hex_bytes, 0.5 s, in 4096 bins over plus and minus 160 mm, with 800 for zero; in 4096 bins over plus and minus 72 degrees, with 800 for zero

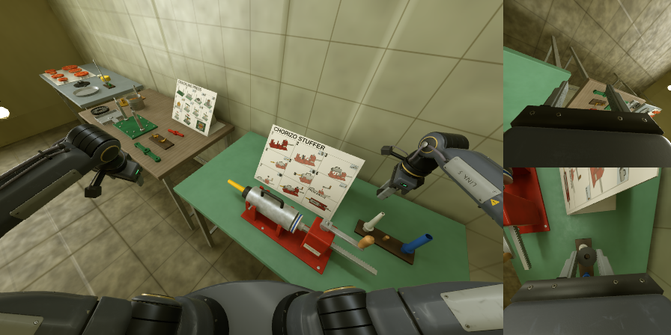R 467 507 368, -9 99 7, 62 0 79, 35. L -408 439 372, -30 90 32, -93 -35 9, 72. Base. Head -2 46. Camera 731, 0 72 69, 100 0 0

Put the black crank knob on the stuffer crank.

B622DA76392C87544FC647FE80380580080080057F800800800800800
